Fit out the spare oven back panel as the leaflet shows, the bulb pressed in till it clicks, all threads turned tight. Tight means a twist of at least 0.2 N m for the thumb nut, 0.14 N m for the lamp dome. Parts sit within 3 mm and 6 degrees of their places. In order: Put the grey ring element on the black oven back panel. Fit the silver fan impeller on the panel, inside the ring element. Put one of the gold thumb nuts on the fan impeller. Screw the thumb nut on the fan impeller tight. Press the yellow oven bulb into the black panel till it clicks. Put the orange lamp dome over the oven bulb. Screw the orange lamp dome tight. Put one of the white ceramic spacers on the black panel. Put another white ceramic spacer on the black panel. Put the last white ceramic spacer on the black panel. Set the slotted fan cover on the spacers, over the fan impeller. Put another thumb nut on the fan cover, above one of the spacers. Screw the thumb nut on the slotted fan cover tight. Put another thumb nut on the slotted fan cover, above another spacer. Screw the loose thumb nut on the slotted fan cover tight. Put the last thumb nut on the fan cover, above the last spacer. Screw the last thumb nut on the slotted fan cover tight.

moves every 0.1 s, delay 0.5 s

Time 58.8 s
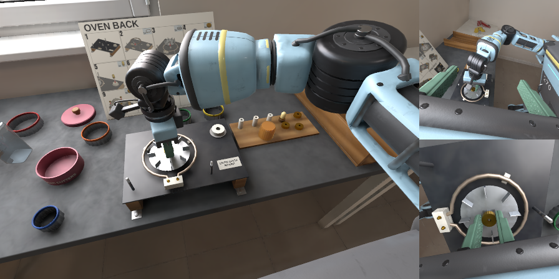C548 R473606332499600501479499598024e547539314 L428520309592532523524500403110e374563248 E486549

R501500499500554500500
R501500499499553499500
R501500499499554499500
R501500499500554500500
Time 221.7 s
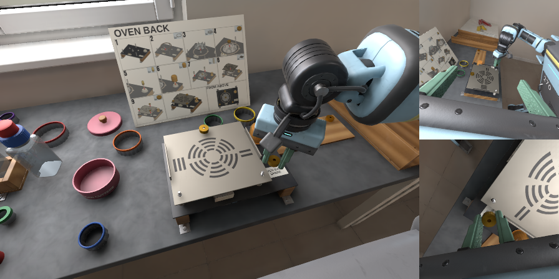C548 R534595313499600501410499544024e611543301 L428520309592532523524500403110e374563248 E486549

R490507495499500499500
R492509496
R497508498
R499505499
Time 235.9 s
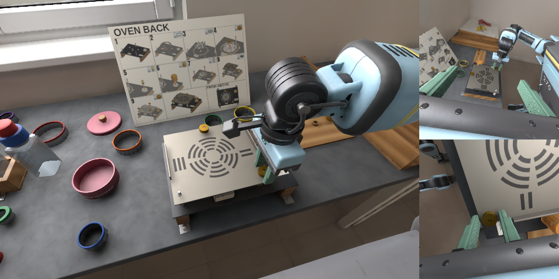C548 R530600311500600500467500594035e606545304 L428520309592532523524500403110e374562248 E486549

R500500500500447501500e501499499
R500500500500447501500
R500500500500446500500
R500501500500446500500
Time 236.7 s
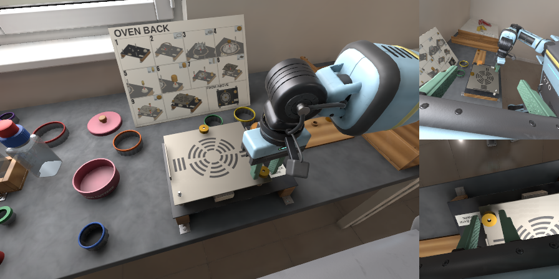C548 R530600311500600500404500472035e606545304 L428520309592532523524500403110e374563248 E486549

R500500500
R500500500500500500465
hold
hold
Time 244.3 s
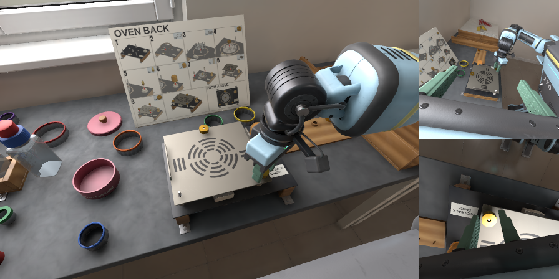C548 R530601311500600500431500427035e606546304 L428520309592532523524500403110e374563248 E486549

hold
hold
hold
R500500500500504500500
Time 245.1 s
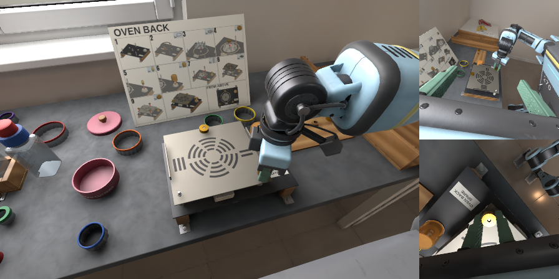C548 R530600311500600500473500404024e606545304 L428520309592532523524500403110e374562248 E486549

R500500500500554499500
R500500500500553499500e499499501
R500500500500553499500
R500500500500554499500
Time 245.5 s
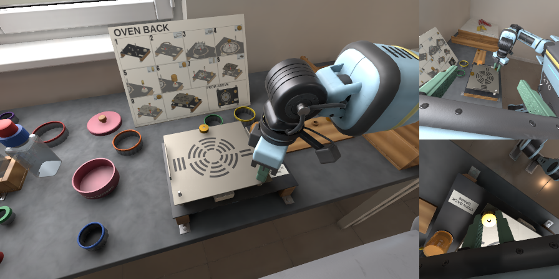C548 R530600311500600500442500418024e606545304 L428520309592532523524500403110e374562248 E486549

R500500500500554499500e500499500
R500500500500554499500
R501500500500554499500
R501500500500554499500e500498500
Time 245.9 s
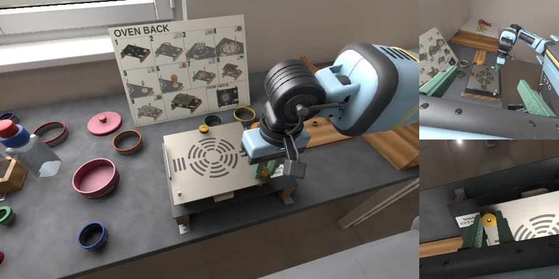C548 R530601311500600499403500476024e606545304 L428520309592532523524500403110e374563248 E486549

R501500500500554499500
R501500500499553499500
R501500500499553499500
R501500500500554499500e498498501
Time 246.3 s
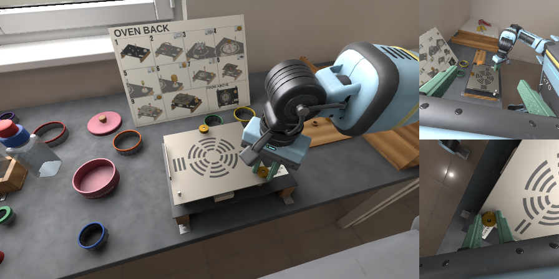C548 R530601311500600500422500562024e606545304 L428520309592532523524501403110e374563248 E486549

R501500499500554499500
R501500499500554499500
R501500499500554499500e500498500
R501500499500554499500
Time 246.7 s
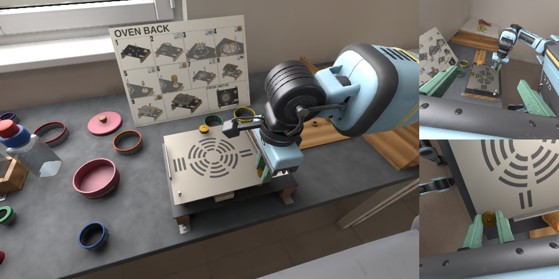C548 R530601311500600500491500600024e606546304 L428520309592532523524500403110e374563248 E486549

R501500499500554499500
R501500499500554499500
R500500499499553499500e498497501
R500500499499553499500
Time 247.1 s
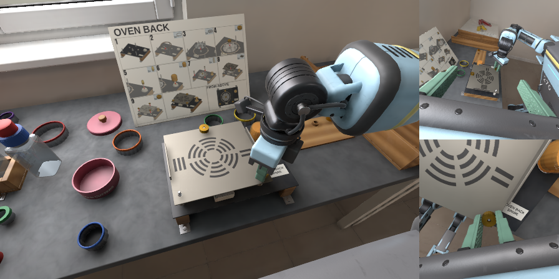C548 R530600311500600499566500575024e606545304 L428520309592532523524500403110e374562248 E486549

R500500499500554499500
R500500499500554499500
R500500499499553499500e500498500
R500500499499550499500
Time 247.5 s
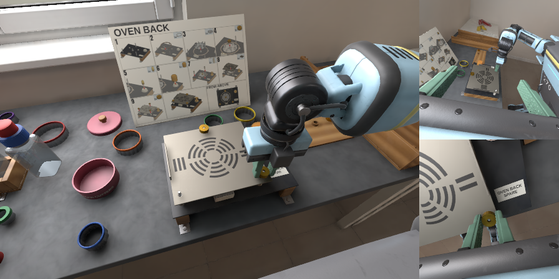C548 R530601311500600500600500502024e606545304 L428520309592532523524500403110e374562248 E486549

R500500499499531499500
R500500499499511500500
hold
hold
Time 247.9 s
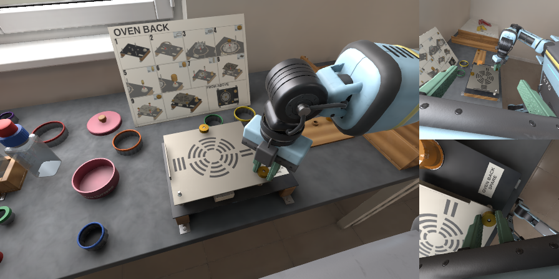C548 R530600311500600500570500429024e606545304 L428520309592532523524500403110e374562248 E486549

R500500499500500500511
hold
hold
hold
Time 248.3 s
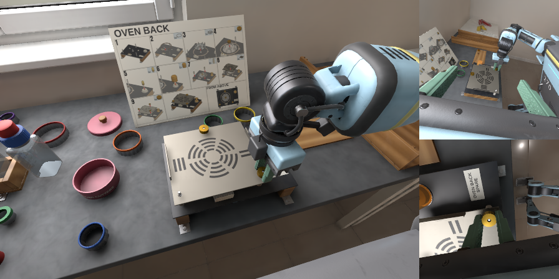C548 R530601311500600500530500405024e606545304 L428520309592532523524500403110e374563248 E486549

R500500501499496500500
R500500501499477500500
R500500500500457500500
R500500500500448501500e500498500
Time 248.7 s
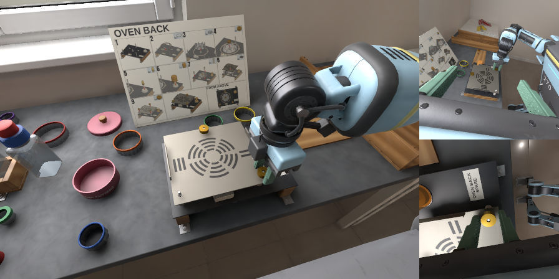C548 R530601311500600500529500404035e606545304 L428520309592532523524500403110e374563248 E486549

R500500500500447501500
R500499500500447501500
R500500500500446500500
R500500500500446500500e499498501
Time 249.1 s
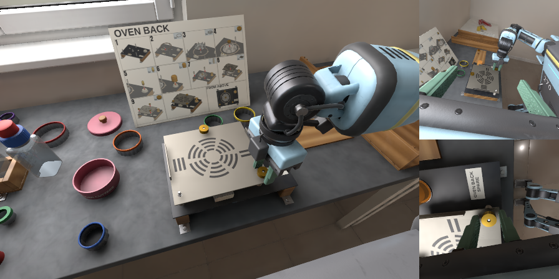C548 R530601311500600499536499407035e606545304 L428520309592532523524500403110e374563248 E486549

R500500500500446501500
R500500500500447501500
R500500500500447501500e499499500
R500500500500446501500
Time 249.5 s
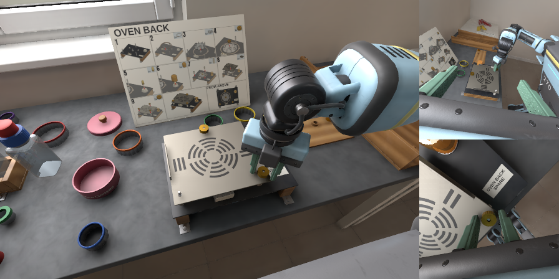C548 R530601311500600499595500468035e606545304 L428520309592532523524500403110e374563248 E486549

R500500500500446501500
R500500500500447500500e500499500
R500500500500447500500
R500500501500446501500
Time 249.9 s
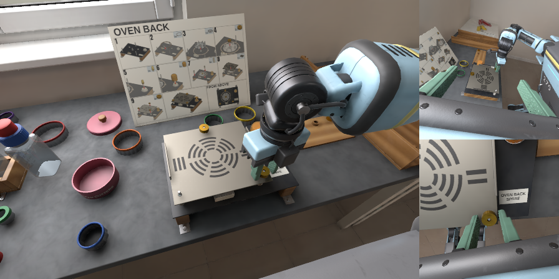C548 R530600310500600499588500547035e606545304 L428519309592532523524500403110e374562248 E486549

R500501500499446501500
R501500500500447500500e500498500
R500500500500447500500
R500499500500446501500
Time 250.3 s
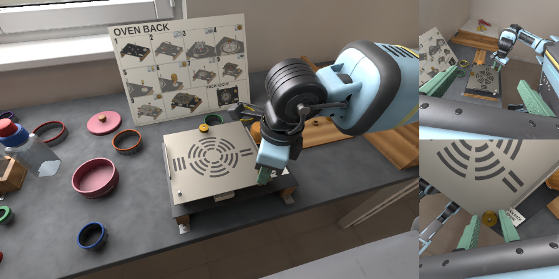C548 R530601310500600499527500596035e606545304 L428520309592532523524500403110e374562248 E486549

R500500500499446501500
R500500500500447500500e499498501
R500500500500447500500
R500500500500446501500
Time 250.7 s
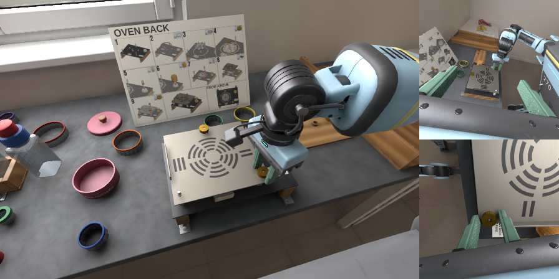C548 R530601311500600499448501586035e606545304 L428520309592532523524500403110e374563248 E486549

R500500500500446501500e501499499
R500500500500446500500
R500500500500447500500
R500501500499447500500
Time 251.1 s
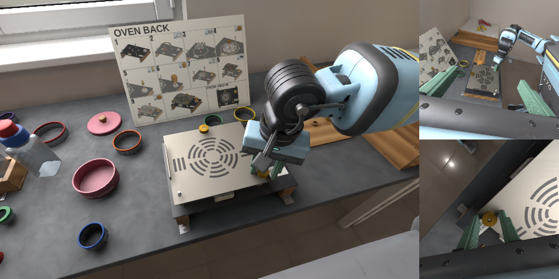C548 R530601311500600499402500522035e606545304 L428520309592532523524500403110e374562248 E486549

R500500500500450500500e501498500
R500500500500469501500
R500500500500489500500
R500500500
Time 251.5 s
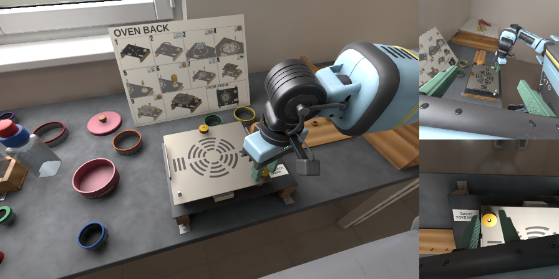C548 R530601311500600500418500443035e606545304 L428520309592532523524501403110e374563248 E486549

R500499500500500500493
hold
R500500500500500500493
hold
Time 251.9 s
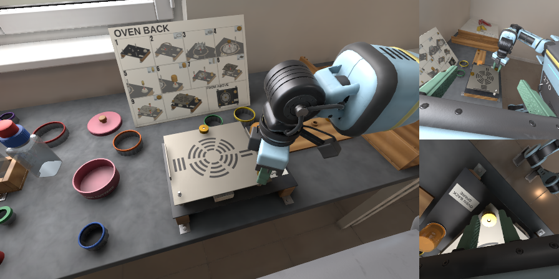C548 R530601311500600500468500405035e606545304 L428520309592532523524500403110e374563248 E486549

R500500500500500500493
hold
R500500500500504500493
R500500500500523500500
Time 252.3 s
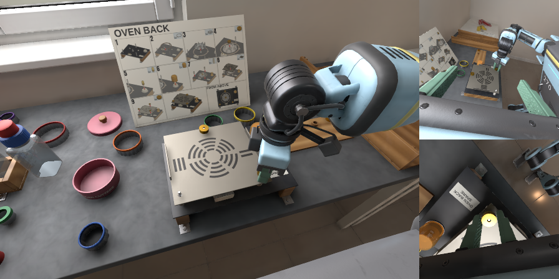C548 R530601311500600499472499404028e606545304 L428520309592532523524500403110e374563248 E486549

R500501500500543500500
R500501500500552499500e499499501
R500500500500553499500
R500500500500553499500
R500501500500554499500e500499500
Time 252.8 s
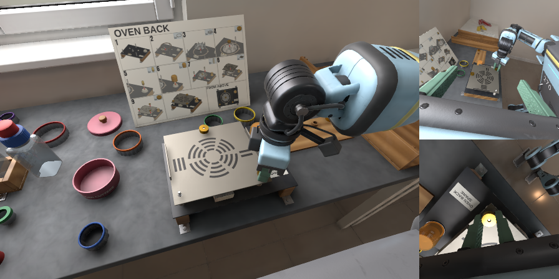C548 R530601311500600499470500405024e606545304 L428520309592532523524500403110e374563248 E486549

R500501500501554499500
R500501500501554499500
R500500500500553499500e501499500
R501500500500554499500
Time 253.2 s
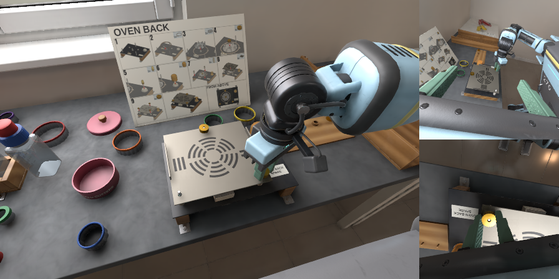C548 R530600311500600499420500440023e606545304 L428520309592532523524500403110e374562248 E486549

R501500500500554499500
R501500500500554499500e500499500
R501501500500554499500
R501501500499554498500
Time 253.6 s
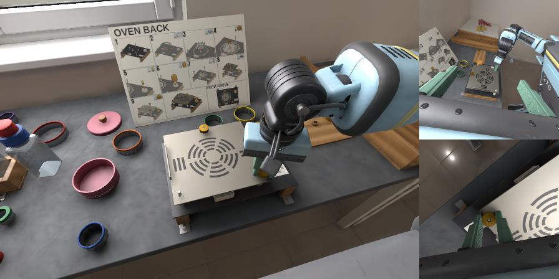C548 R530601311500600500404500527023e606545304 L428520309592532523524500403110e374562248 E486549

R501501500499553498500e497499502
R501500500499553499500
R501500499500554499500
R501500499500554499500e499498500
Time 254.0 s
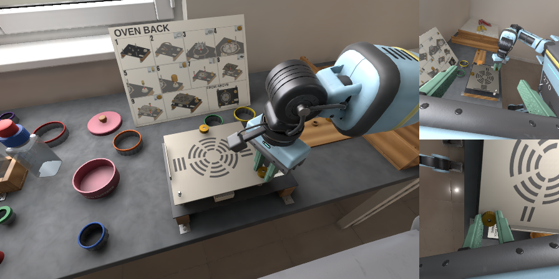C548 R530601311499600500453500588023e606545304 L428520309592532523524500403110e374563248 E486549

R501500499500554499500
R501500499499554499500
R501500499499554499500
R500500499500552499500e499498501
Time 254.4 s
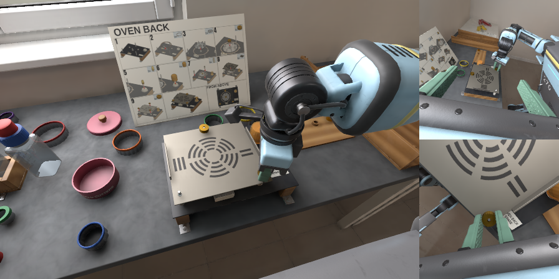C548 R530600311500600500532500595023e606544304 L428520309592532523524500403110e374562248 E486549

R500500500500482500500
hold
hold
R500500501500495500493
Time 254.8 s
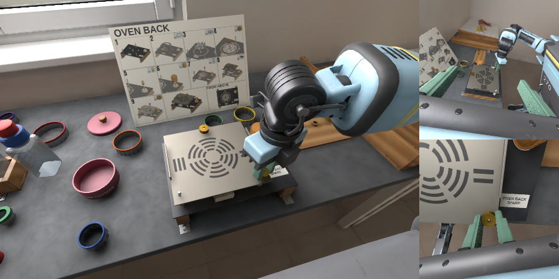C548 R530601311500600500591500542023e606545304 L428520309592532523524500403110e374563248 E486549

hold
R500500501500503500500
R500500501500510500500
R500500501500516500500
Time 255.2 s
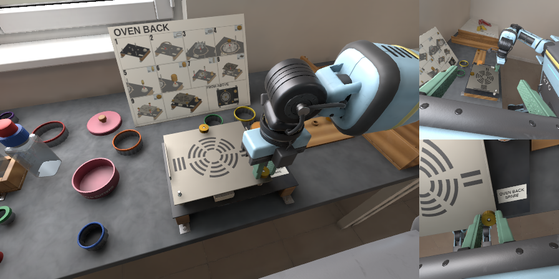C548 R530600311500600499594500534024e606545304 L428520309592532523524500403110e374562248 E486549

R500500500500518500500
R500500500500516500500
hold
hold
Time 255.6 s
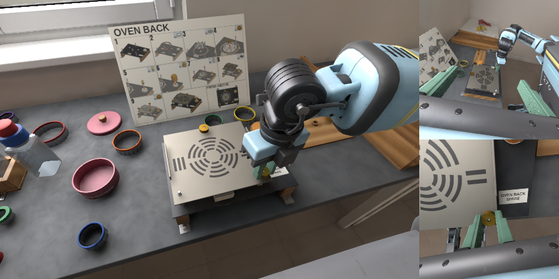C548 R530600311500600499593500535024e606545304 L428520309592532523524500403110e374562248 E486549

R500500500500502500500
hold
hold
R500500500500501500512
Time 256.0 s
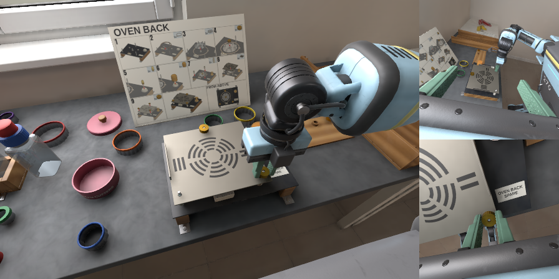C548 R530600311500600499599500515024e606545304 L428520309592532523524500403110e374562248 E486549

hold
hold
hold
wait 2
R505488504
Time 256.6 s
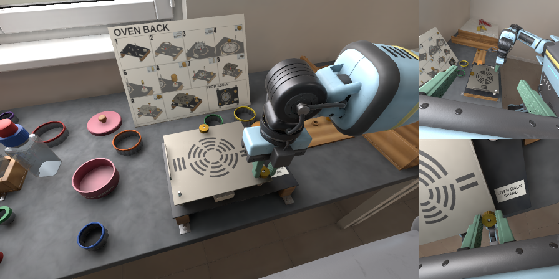C548 R530600311500600499599500514032e606545304 L428520309592532523524500403110e374562248 E486549

R510477509500499500500
R516481514500493500500
R521492518500486500500
R525498523500482500500
R529500527501481500500e518499486
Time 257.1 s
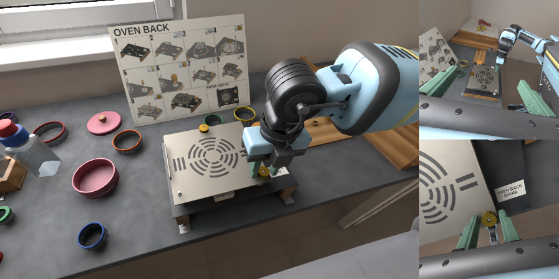C548 R530600311500600499599500514036e606545304 L428520309592532523524500403110e374562248 E486549

R532502529501481500500e519500485
R534503530500481500500e517501486
R536505532500481500500e515502487
R536505533501481500500
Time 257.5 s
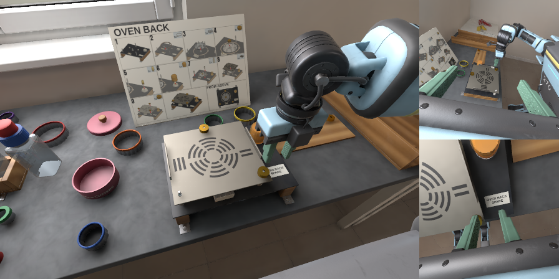C548 R538593318500600499596500528036e611543300 L428520309592532523524500403110e374562248 E486549

R533507530501481500500
R530507527500481500500
R529508526500481500500
R529508526501481500500
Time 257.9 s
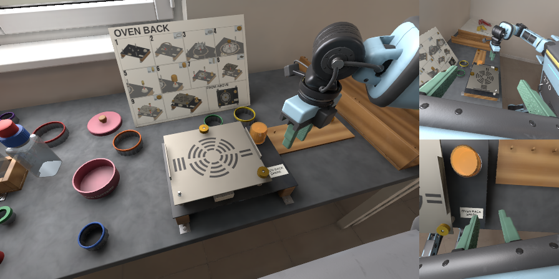C548 R553595331500600499584501554036e619544295 L428520309592532523524500403110e374563248 E486549

R529509527501481500500
R530510527501481500500
R530511528500481500500
R531511529500481499500
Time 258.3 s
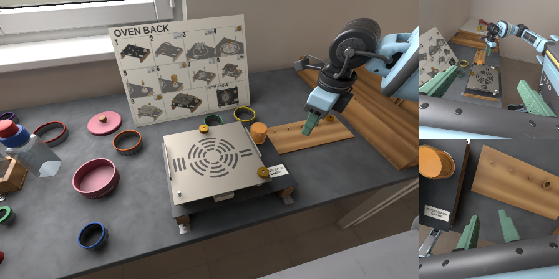C548 R567598343500600499566501575036e623545291 L428520309592532523524500403110e374563248 E486549

R531511528501481499500e493500507
R531511528501481500500
R531511529501481500500
R530512527501481500503
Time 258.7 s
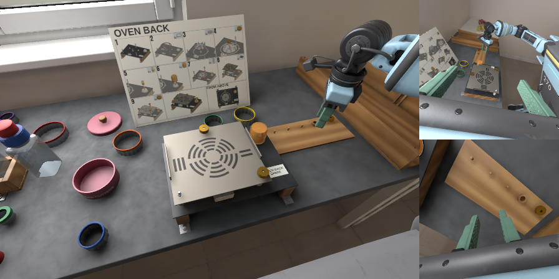C548 R579601353499600500545500589036e623547291 L428520309592532523524500403110e374563248 E486549

R524510522501484500500
R517506516500489500500
R509503509500494499500
hold
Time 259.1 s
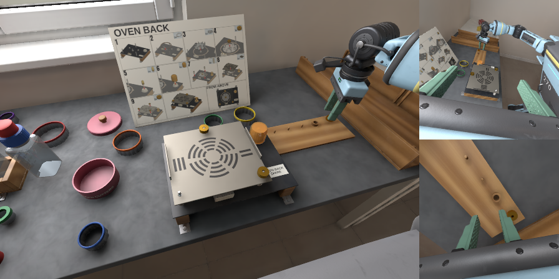C548 R595607367500600500514500599036e619547294 L428520309592532523524500403110e374563248 E486549

hold
hold
hold
hold
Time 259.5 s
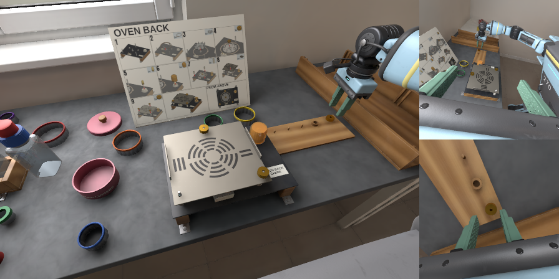C548 R605610375499600500494500600039e613549299 L428520309592532523524500403110e374563248 E486549

R499508501
R499516501500500501500
R499519500
R499516500
R499514500
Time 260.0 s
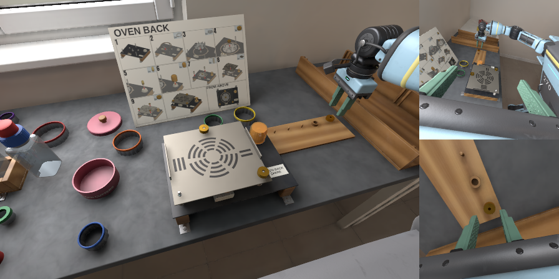C548 R605610376500600500493500600039e612550300 L428520309592532523524500403110e374563248 E486549

R500512500
R500508500
hold
hold
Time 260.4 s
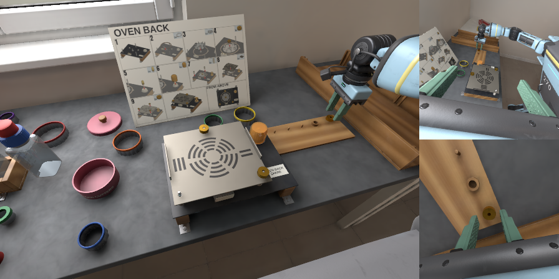C548 R605616376500600500493500600039e611552300 L428520309592532523524500403110e374563248 E486549

R500500500500500500461
R500500500
hold
hold
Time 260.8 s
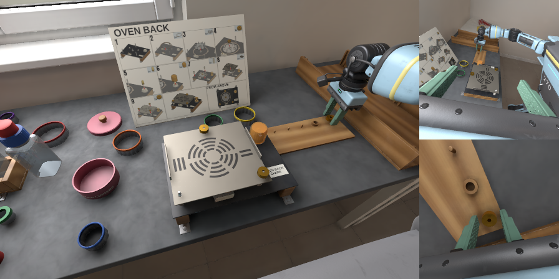C548 R604621376500600500493500600039e611554300 L428520309592532523524500403110e374563248 E486549

hold
hold
R496486498
R492473495500499500500
R486471490500493500500
